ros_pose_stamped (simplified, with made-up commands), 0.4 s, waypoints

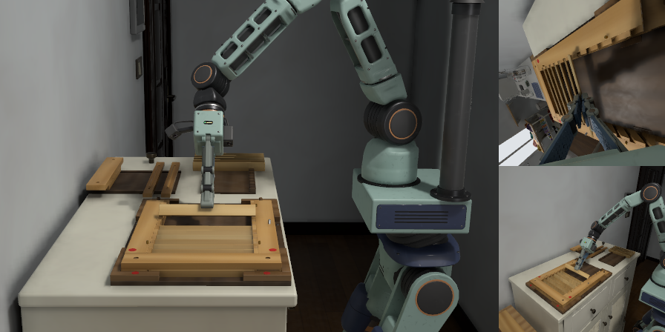R 453 273 59, 0 64 -77, 1 -77 -64, 4. Base. Camera 389 1626 480, -1 -97 -25, -100 1 1
pose: {position: {x: 0.4534, y: 0.2727, z: 0.0588}, orientation: {x: -0.940, y: -0.003, z: 0.000, w: 0.340}}
gripper: {position: 0.0037}
base: {forward: 0.0000, left: 0.0000, turn_left: 0.000}

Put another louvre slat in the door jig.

pose: {position: {x: 0.4534, y: 0.2747, z: 0.0548}, orientation: {x: -0.939, y: 0.002, z: -0.012, w: 0.343}}
gripper: {position: 0.0000}
base: {forward: 0.0000, left: 0.0001, turn_left: 0.000}
